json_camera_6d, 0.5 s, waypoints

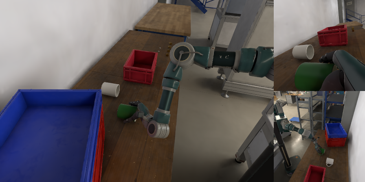R -42 111 881, -76 21 62, 24 -79 56, 94, tips 15 -8 124, 21 101 125, 4 102 125, -12 102 122, -28 102 104. Camera 1558, 6 -80 -60
{"arm": {"position": [-0.042, 0.111, 0.881], "rotation": [-0.605, -0.578, -0.548, 0.244, -0.789, 0.564], "gripper": 0.094, "thumb": [0.015, -0.008, 0.124], "index": [0.021, 0.101, 0.125], "middle": [0.004, 0.102, 0.125], "ring": [-0.012, 0.102, 0.122], "little": [-0.028, 0.102, 0.104]}}

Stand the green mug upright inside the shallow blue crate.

{"arm": {"position": [-0.042, 0.111, 0.883], "rotation": [-0.605, -0.578, -0.548, 0.244, -0.789, 0.564], "gripper": 0.075, "thumb": [0.015, 0.003, 0.124], "index": [0.021, 0.091, 0.125], "middle": [0.004, 0.093, 0.125], "ring": [-0.012, 0.093, 0.122], "little": [-0.028, 0.098, 0.106]}}
